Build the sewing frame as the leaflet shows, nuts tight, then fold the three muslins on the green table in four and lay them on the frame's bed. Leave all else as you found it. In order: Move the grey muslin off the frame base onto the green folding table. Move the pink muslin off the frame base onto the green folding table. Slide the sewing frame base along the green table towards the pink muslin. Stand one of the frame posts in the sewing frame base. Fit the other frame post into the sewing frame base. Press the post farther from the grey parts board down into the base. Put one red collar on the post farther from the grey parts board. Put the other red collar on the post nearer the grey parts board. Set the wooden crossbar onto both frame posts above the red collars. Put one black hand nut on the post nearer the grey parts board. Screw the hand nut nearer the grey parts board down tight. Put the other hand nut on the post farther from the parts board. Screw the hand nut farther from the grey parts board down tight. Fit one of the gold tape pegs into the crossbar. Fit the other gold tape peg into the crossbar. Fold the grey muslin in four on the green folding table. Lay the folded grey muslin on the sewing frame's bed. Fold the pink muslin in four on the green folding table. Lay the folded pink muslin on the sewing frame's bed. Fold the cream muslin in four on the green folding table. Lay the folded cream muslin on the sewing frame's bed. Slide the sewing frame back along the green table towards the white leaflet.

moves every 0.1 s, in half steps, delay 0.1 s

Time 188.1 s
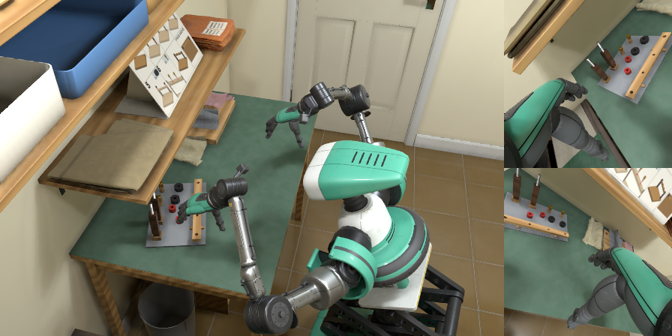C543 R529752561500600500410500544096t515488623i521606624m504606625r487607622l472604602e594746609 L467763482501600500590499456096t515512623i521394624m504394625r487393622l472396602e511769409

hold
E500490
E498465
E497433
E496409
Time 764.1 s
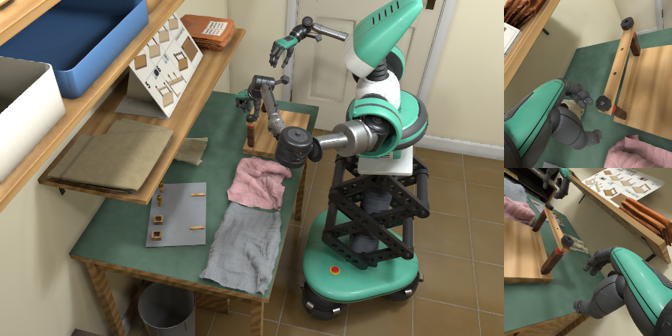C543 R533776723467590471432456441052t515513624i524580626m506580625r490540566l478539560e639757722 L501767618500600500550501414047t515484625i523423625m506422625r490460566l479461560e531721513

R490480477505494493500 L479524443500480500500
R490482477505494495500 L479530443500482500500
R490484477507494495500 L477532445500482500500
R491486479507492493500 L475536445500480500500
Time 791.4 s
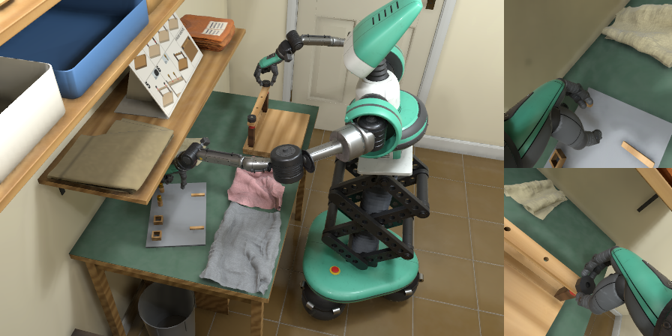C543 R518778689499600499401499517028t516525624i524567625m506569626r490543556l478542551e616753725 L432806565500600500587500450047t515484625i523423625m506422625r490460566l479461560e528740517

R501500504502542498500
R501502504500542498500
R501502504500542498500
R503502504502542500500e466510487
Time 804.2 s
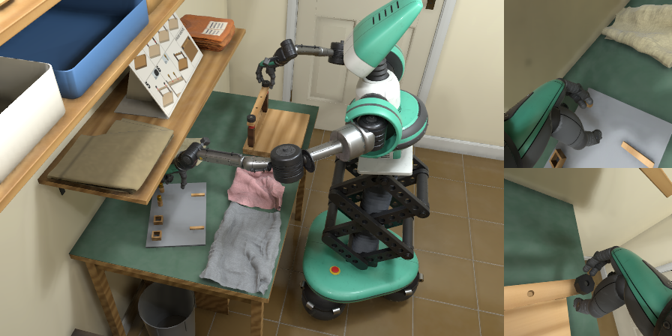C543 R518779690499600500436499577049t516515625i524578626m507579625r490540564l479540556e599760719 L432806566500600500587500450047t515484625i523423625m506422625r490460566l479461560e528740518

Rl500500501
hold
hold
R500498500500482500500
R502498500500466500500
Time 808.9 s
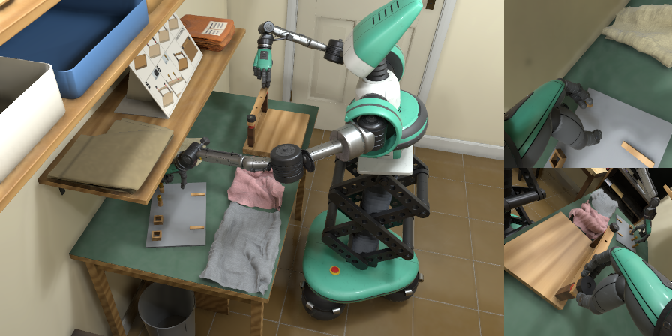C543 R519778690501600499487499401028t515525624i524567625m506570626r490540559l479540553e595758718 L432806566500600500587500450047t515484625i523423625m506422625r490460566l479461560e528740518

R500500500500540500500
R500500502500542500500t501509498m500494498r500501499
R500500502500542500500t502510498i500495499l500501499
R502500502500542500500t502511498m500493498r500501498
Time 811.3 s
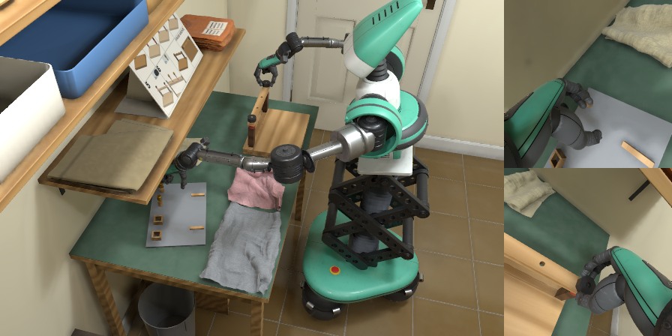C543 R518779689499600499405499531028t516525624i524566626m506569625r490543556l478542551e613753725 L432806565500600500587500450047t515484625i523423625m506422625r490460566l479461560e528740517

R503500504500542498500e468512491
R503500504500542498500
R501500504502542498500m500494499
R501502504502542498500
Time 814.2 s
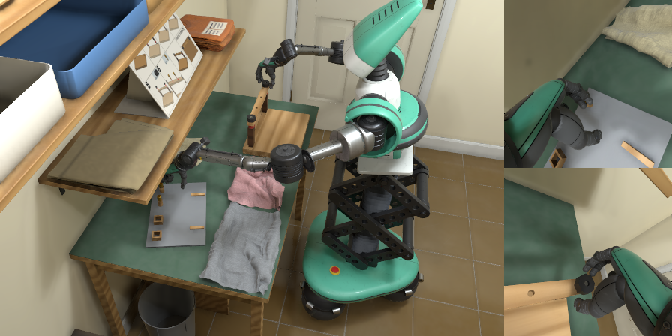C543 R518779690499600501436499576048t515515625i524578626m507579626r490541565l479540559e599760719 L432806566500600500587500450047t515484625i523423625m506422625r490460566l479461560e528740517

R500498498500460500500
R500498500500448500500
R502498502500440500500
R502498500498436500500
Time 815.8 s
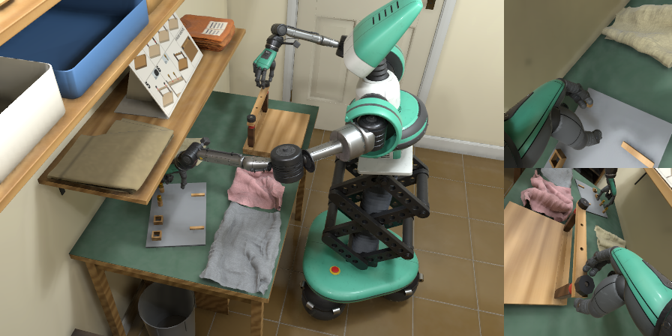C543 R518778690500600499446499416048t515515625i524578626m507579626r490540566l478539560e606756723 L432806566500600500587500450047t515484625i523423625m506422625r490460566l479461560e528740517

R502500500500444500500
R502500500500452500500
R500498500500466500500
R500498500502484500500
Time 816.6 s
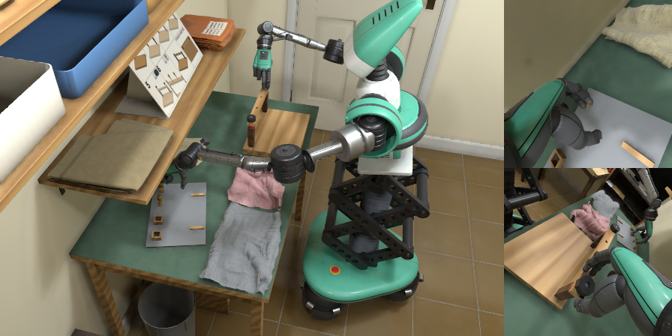C543 R518778690501600499491500400048t515515625i524578626m507579626r490540566l478539560e594758718 L432806566500600500587500450047t515484625i523423625m506422625r490460566l479461560e528740517

hold
Rt500505500i500494500m500494500
hold
Rt500505500i500494500m500494500
Rt500505500i500494500m500494500
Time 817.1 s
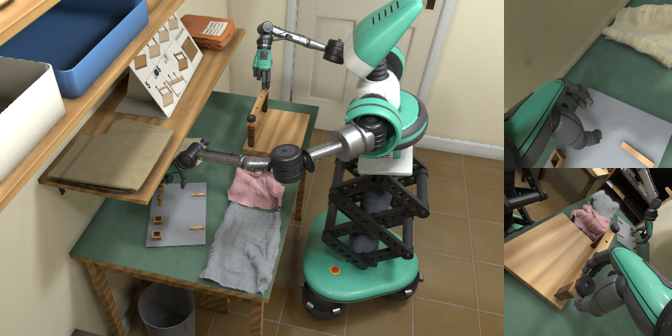C543 R518779690501600499491499400041t515518625i524574626m507574626r490540566l478539560e594758718 L432806566500600500587500450047t515484625i523423625m506422625r490460566l479461560e528740517

Rt500504500i500494500m500494500
Rt500505500i500493500m500494500
Rt500505500i500493500m500499500
Rt500502499i499498499m500497499
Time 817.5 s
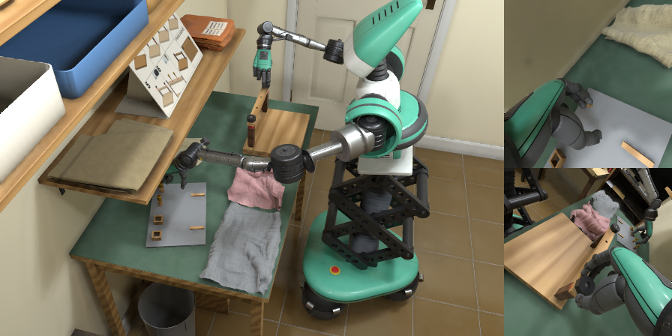C543 R518779690501600499491499400031t515522625i524567626m507569626r490540566l478539560e594758718 L432806566500600500587500450047t515484625i523423625m506422625r490460566l479461560e528740517

Rt500506499i499497499m500495498r500500499l501500499
Rt500510497i499496498m500494497r500500497l501501497
Rt500508498m500495498
Rr500500497
Rr500500497l500500498
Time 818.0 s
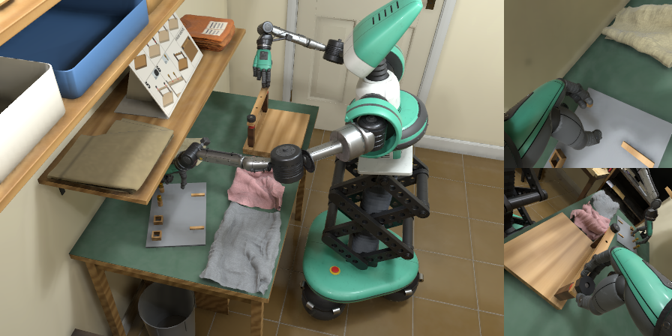C543 R518779690501600499491499400029t515523624i524566625m507569625r490540563l479540557e594758718 L432806566500600500587500450047t515484625i523423625m506422625r490460566l479461560e528740517

Rt501507499l500500498
Rr500500497l500501498
Rr500500497l501501498
hold
R502496502r500501498l500501498
hold
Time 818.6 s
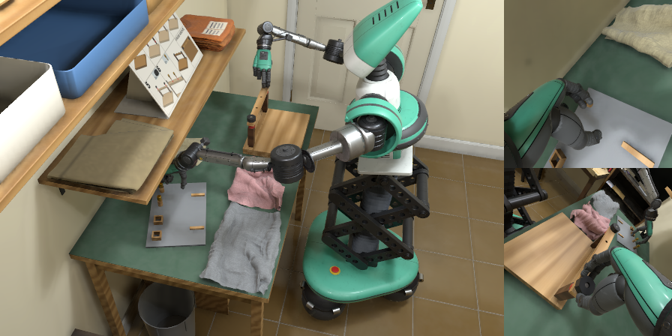C543 R518779690501600499491499400029t515523624i524566625m507569625r490540559l479541553e594758718 L432806565500600500587500450047t515484625i523423625m506422625r490460566l479461560e528740517

hold
Rt501508498m499494498r500501499
Rt501509498i499495499l500500499
R500498502500502502500t501510498i499494499m500493498r500501499
R500498502500516500500r500501499e518494509
R502498500500532500500
R502498500500540500500r499501499
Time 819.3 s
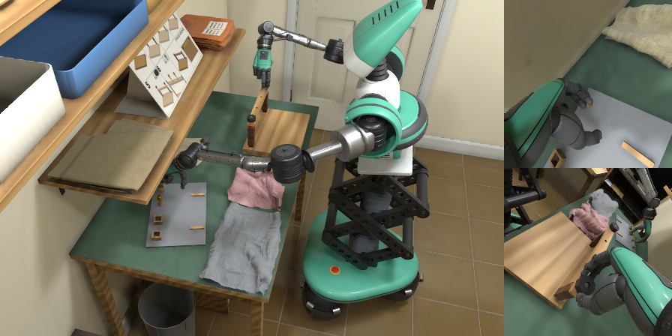C543 R518779690500600499487500401029t515524624i524567626m506569626r490542557l478541552e595757719 L432806565500600500587500450047t515484625i523423625m506422625r490460566l479461560e528740517

R502498502500542500500
R500498502500542500500
R500498502498542500500
R502498500498542500500
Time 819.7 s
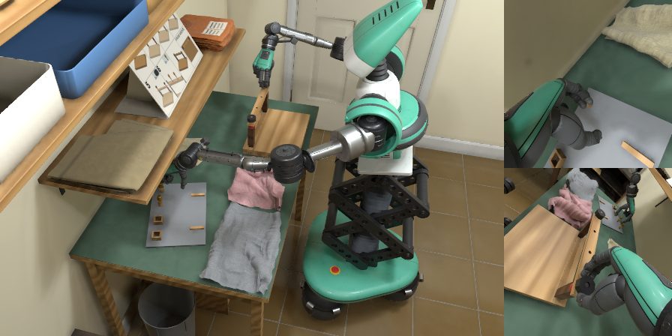C543 R518779690501600500460500408029t515524624i524566626m507569626r489543556l478541551e603756721 L432806565500600500587500450047t515484625i523423625m506422625r490460566l479461560e528740517

R502498500500542500500
R502498502500542500500
R500498502500542500500
R500498502500542500500
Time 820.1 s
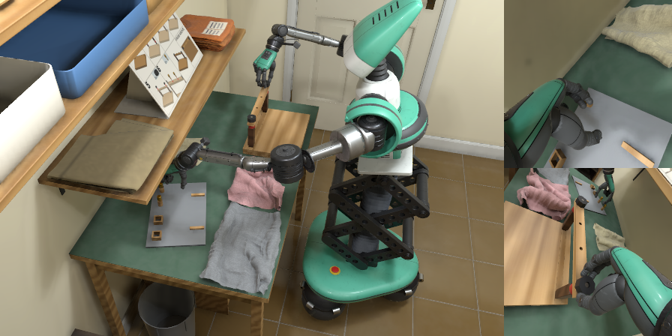C543 R518779690500600499435500424029t515524624i524567626m507569626r489543556l478541551e610755724 L432806566500600500587500450047t515484625i523423625m506422625r490460566l479461560e528740517

R500498502500542500500
R502498500498542500500
R502498500498542500500
R500498502500542500500
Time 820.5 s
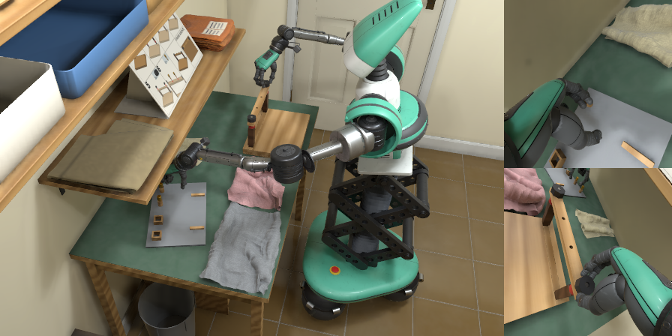C543 R518779690500600499416500446029t515524624i524567626m507569626r489543556l478541551e615752725 L432806565500600500587500450047t515485625i523423625m506422625r490460566l479461560e528740517

R500498502500542500500
R502498500500542500500
R502498500500542500500
R502498500500542500500
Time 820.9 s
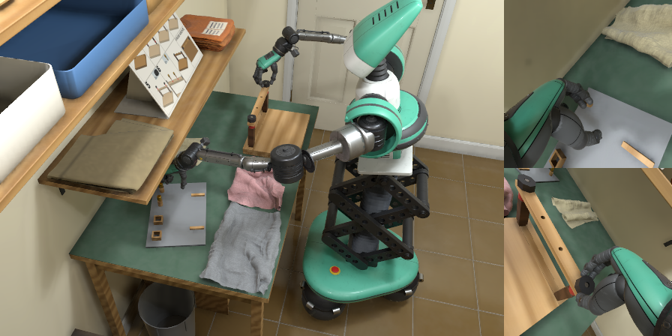C543 R518779690500600499404499473029t515524624i524567626m507569626r489543556l478541551e618750726 L432806565500600500587500450047t515485625i523423625m506422625r490460566l479461560e528740517

R500498500500542500500
R500498500500540500500
R500500500500540500500
R502500500500540498500e481506497
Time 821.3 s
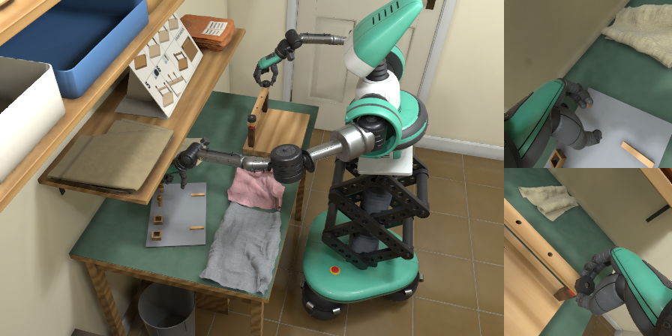C543 R518779690499600499400499503029t515524624i524566626m507569626r489543556l478541551e617751726 L432806566500600500587500450047t515484625i523423625m506422625r490460566l479461560e528740518

R500498500500542498500
R500498500500542500500
R500500500500540500500
R502500500500540500500
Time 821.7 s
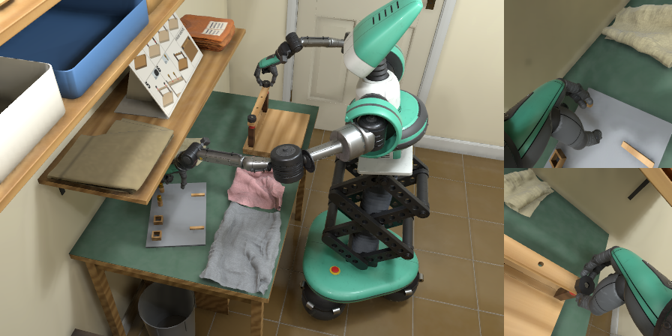C543 R518779690499600499405499532029t515523624i524566626m507568626r489543556l478541551e613753725 L432806566500600500587500450047t515484625i523423625m506422625r490460566l479461560e528740517

R502498500500540498500
R500500500500542498500
R500500500500542498500
R500500500502540500500
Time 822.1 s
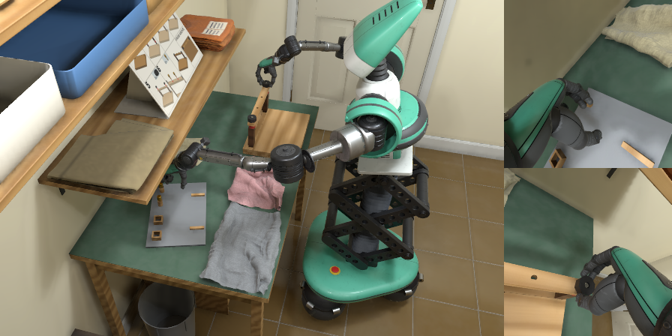C543 R518779690499600499418500558029t515523624i524566626m507568626r489543556l478541551e606757722 L432806566500600500587500450047t515484625i523423625m506422625r490460566l479461560e528740517

R500500500502538500500
R500498498500524500500
Rt503510498m499494498
hold
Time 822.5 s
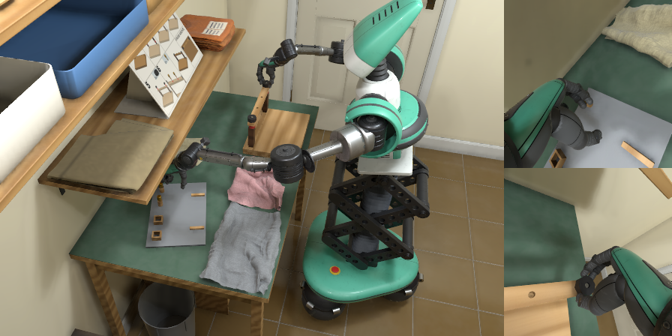C543 R518779690499600500435499576029t515523624i524566626m507568626r489543556l478541551e599760719 L432806566500600500587500450047t515484625i523423625m506422625r490460566l479461560e528740517

hold
Rt501505499i499497499m500497499
Rt499500500i500499500m501500500
Rt499499500i500501500m501501500
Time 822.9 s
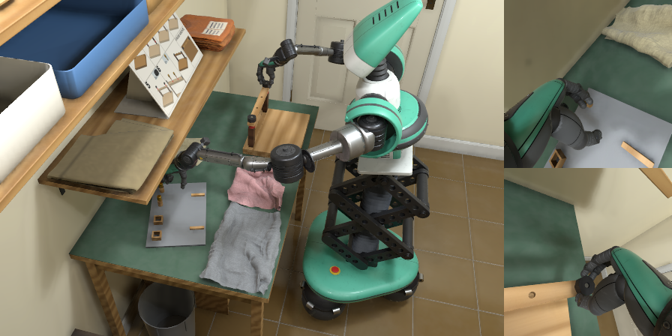C543 R518779690499600500435499576029t516523624i524566626m506568626r489543556l478541551e599760719 L432806566500600500587500450047t515484625i523423625m506422625r490460566l479461560e528740518

Rt499499500i500502500m500502500
Rt500498500i500503500m500503500
Rt500498500i500503500m500503500
Rt500492500i500511500m500508500r500499502l500500502
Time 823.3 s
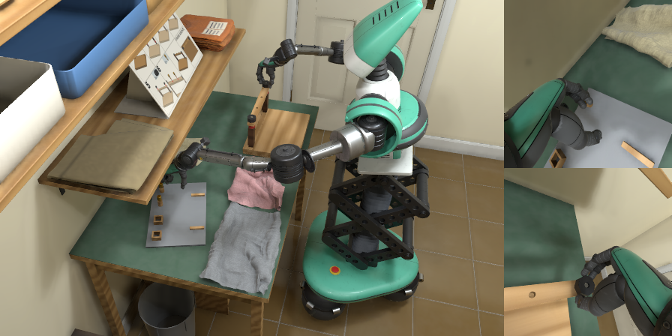C543 R518778690499600500435499576034t515521624i524569626m506571626r489543556l478541551e599760719 L432806566500600500587500450047t515484625i523423625m506422625r490460566l479461560e528740517

Rt500494500m500508500r501497504l501497503
Rt500496500r501498506l501498505
Rr500499503l500499502
Rr500500502l500500502
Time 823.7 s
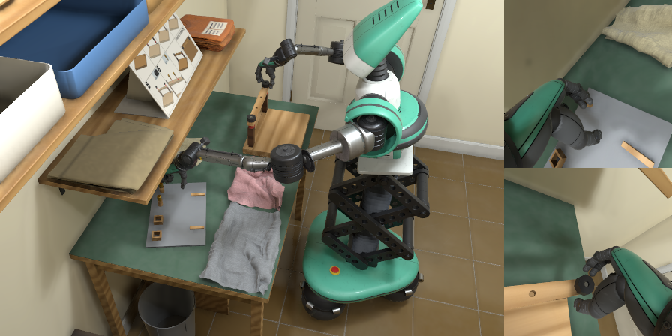C543 R518778690499600500435499576049t515515624i524579626m507579626r490540561l478539555e599759719 L432806566500600500587500450047t515484625i523423625m506422625r490460566l479461560e528740517

Rr500500502l500500502
hold
Rr500500502l501500502
Rr500500502l501500502
Rr500500502
Rr500500502
R500500500500492500500
R502498500500476500500
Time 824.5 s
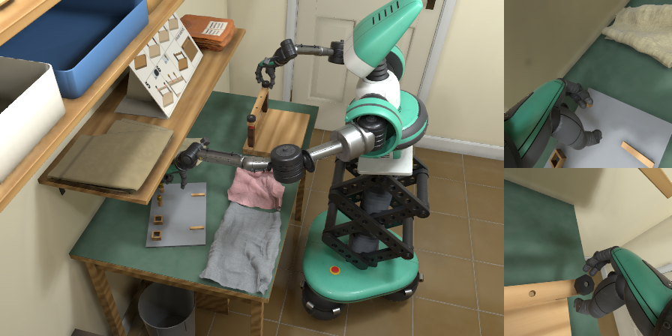C543 R518778690499600500435499576049t515515624i524579626m507579626r490540565l479539559e599760719 L432806566500600500587500450047t515484625i523423625m506422625r490460566l479461560e528740517

R502498502500460500500
R502498502500448500500
R502500500500442500500e554470524
R502498500500436502500
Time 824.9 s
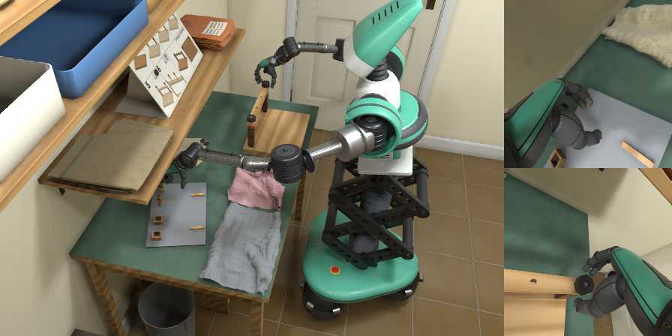C543 R518779690500600500418500558049t515515624i524579626m507579626r490540566l479539559e605757722 L432806566500600500587500450047t515484625i523423625m506422625r490460566l479461560e528740518

R502498500500430502500
R500498500500426500500
R500498502500422500500
R500498502498420502500
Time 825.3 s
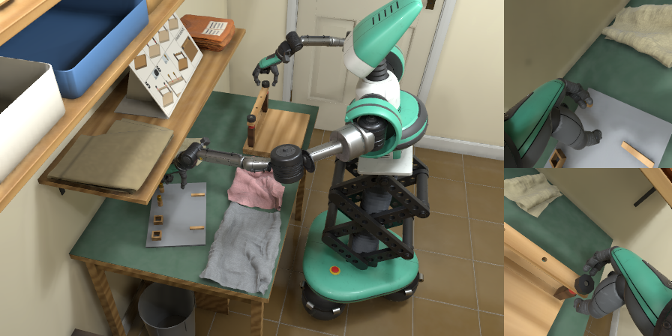C543 R518779690500600500401500513049t515515624i524579626m507579626r490540566l479539559e615751726 L432805566500600500587500450047t515484625i523423625m506422625r490460566l479461560e528740517

R500498502498420502500
R500498502500420502500
R500500500500418500500
R500500500500420500500
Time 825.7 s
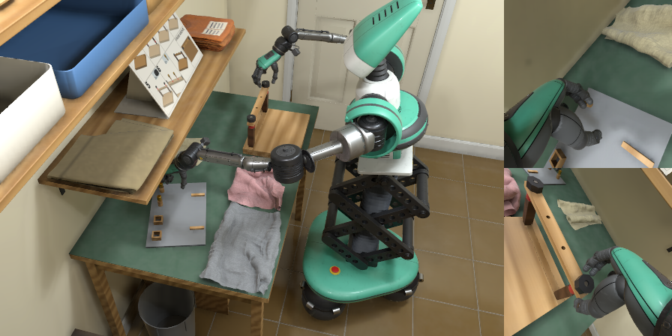C543 R518778690500600500410500457049t515515624i524579626m507579626r490540566l479539559e617750726 L432805566500600500587500450047t515484625i523423625m506422625r490460566l479461560e528740517

R500500500500422500500
R500498502500426502500
R500500500500432502500
R500500500502438500500
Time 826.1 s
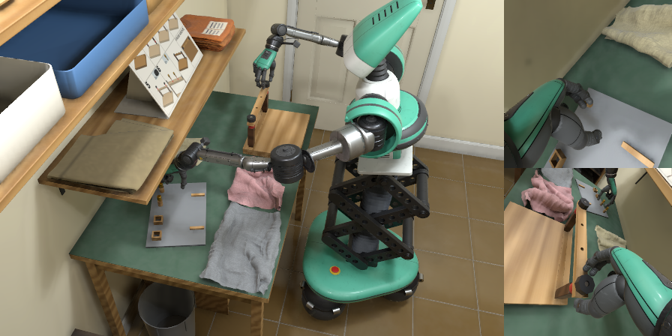C543 R518778690500600499446499416049t515515624i524579626m507579626r490540566l479539559e607755723 L432806566500600500587500450047t515485625i523423625m506422625r490460566l479461560e528740517

R502500500502444500500
R500500500502452500500
R500500500502466500500
R500500500500482500500
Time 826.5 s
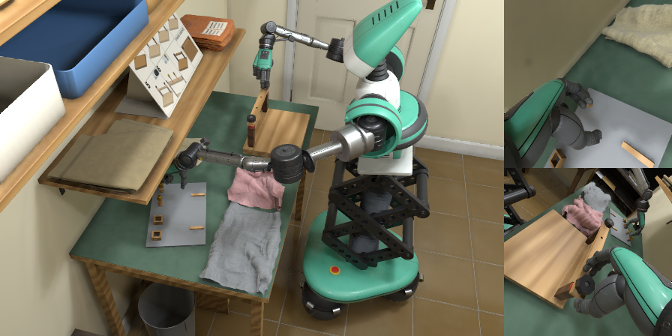C543 R518778690500600499484499401049t515515624i524579626m507579626r490540566l479539559e596757719 L432806566500600500587500450047t515485625i523423625m506422625r490460566l479461560e528740517

R502498500
hold
hold
R500500500t500505500i500494500m500494500
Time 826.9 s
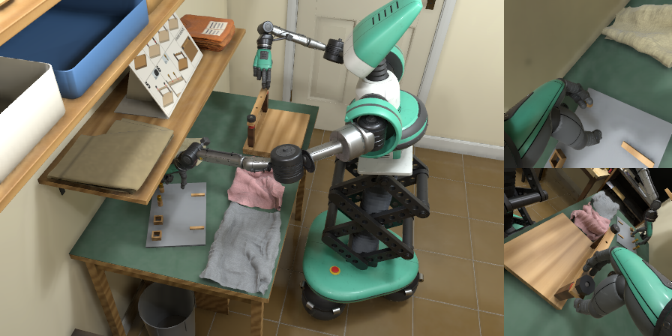C543 R518778690500600499492499400049t515515624i524579626m507579626r490540566l479539559e594757718 L432806566500600500587500450047t515484625i523423625m506422625r490460566l479461560e528740517

hold
Rt500505500i500494500m500494500
Rt500504500i500493500m500494500
Rt500504500i500493500m500494500
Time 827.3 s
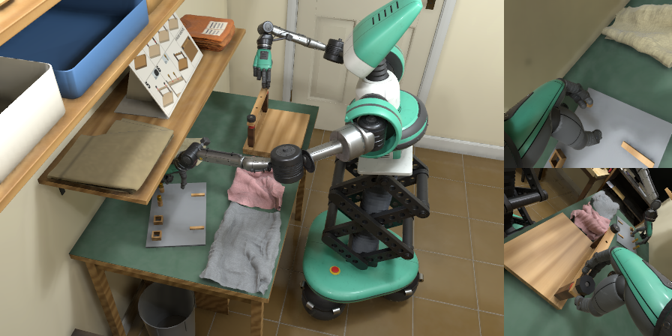C543 R518778690500600499492499400039t515519624i524573626m507574626r490540566l479539559e594757718 L432806566500600500587500450047t515484625i523423625m506422625r490460566l479461560e528740517

Rt500504500i500493500m500494500
Rt500504500i499493500
Rt499500500i499497499m500498499
Rt500505499i499496499m500496498r500500499
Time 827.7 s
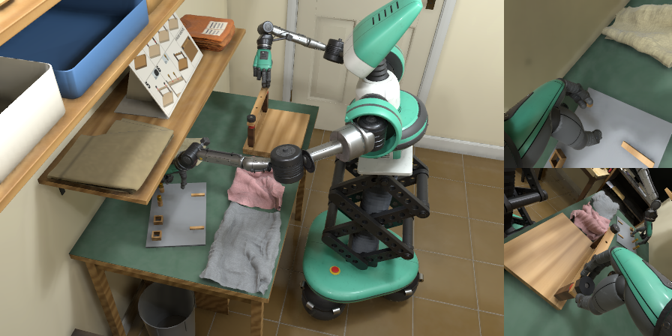C543 R518778690500600499492499400030t515522625i524566626m507569626r490540566l479539559e594757718 L432806565500600500587500450047t515484625i523423625m506422625r490460566l479461560e528740517

Rt500510498i499495498m500495498r500500497l500500498
Rt501511498m500494498
Ri499494498r500500497l501500497
Rr500500497
Rl501501498
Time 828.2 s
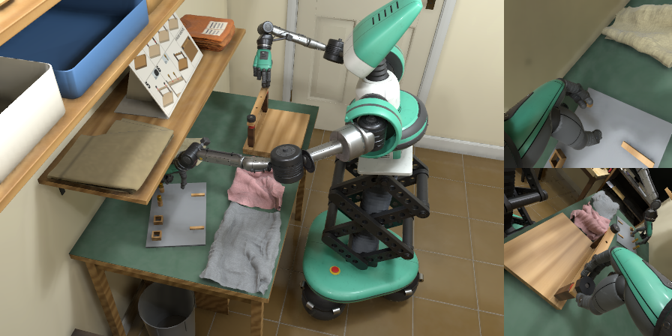C543 R518778690500600499491499400029t515523624i524566626m507568626r490540563l479539557e594757718 L432806566500600500587500450047t515484625i523423625m506422625r490460566l479461560e528740517

Rr500500497l500500498
R500498502500510500500
R500498502500524500500m499494498r500500497l500500498
R500500500500536500500e535492517
R502500500500542500500
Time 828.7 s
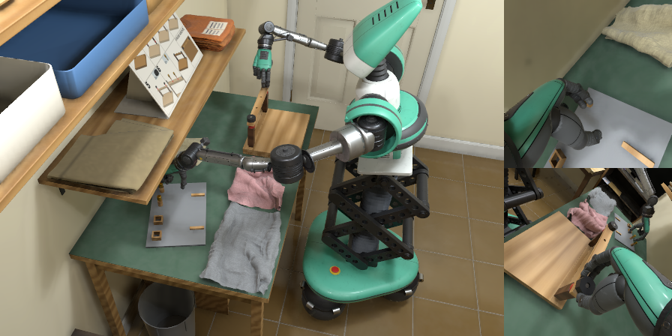C543 R518778690500600499484499401029t514524624i524566625m507568626r491540559l479539554e596757719 L432806565500600500587500450047t515484625i523423625m506422625r490460566l479461560e528740517

R502500502500542500500t502509498r499501498l500501498
R500500502500542500500
R500500502500542500500
R500500502498542500500r500502499l500501499
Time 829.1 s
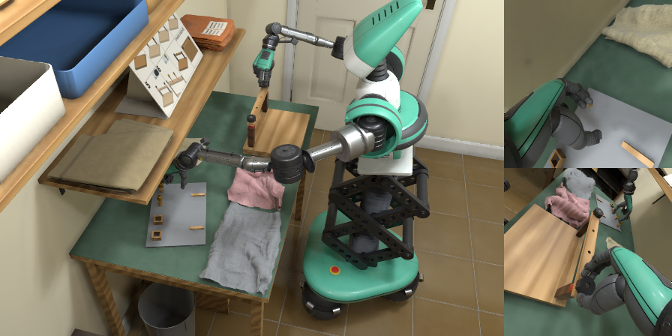C543 R518779690500600500457500410028t514524624i524566625m506569626r490541557l479540552e604756722 L432806565500600500587500450047t515484625i523423625m506422625r490460566l479461560e528740517

R502500502498542500500
R502500502500544500500
R500500502500542500500
R500500502500542500500
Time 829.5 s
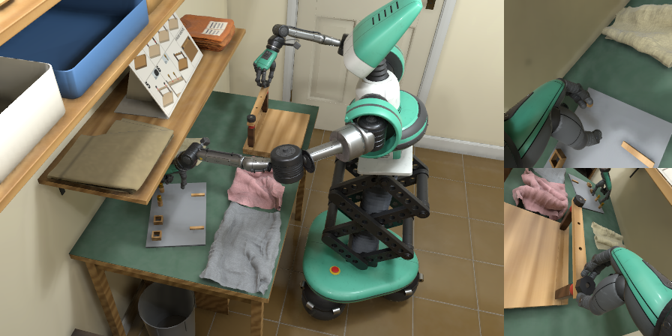C543 R518779690500600499432500427028t515524624i524567625m506569626r490543556l478541551e611754724 L432806565500600500587500450047t515484625i523423625m506422625r490460566l479461560e528740517

R500500502500542500500
R500500502500542500500
R500500502500542500500
R502500502500542500500
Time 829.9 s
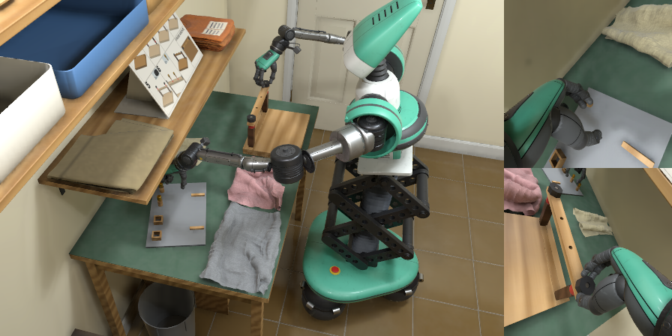C543 R518779690500600499414500449029t515524624i524567625m506569626r490543556l478541551e616751726 L432806565500600500587500450047t515484625i523423625m506422625r490460566l479461560e528740517

R502500502500542500500
R500500502500542500500
R500500502500542500500
R500500502500542500500
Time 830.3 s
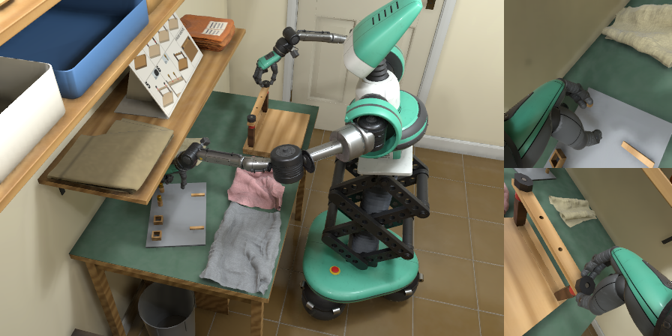C543 R518779690500600500403500476029t516524624i524567625m506568626r490543556l478541551e618750726 L432806565500600500587500450047t515484625i523423625m506422625r490460566l479461560e528740517

R500500502500542500500
R500500502500542500500
R502500502500542500500
R502500502500542500500
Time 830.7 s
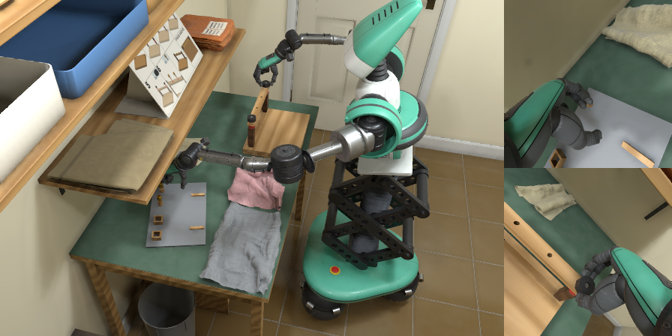C543 R518779690499600500400499506029t516524624i524567625m506568626r490543556l478541551e617751726 L432806565500600500587500450047t515485625i523423625m506422625r490460566l479461560e528740517

R500500502500540500500
R500500502500540500500
R500500502500542498500
R502500500500542498500
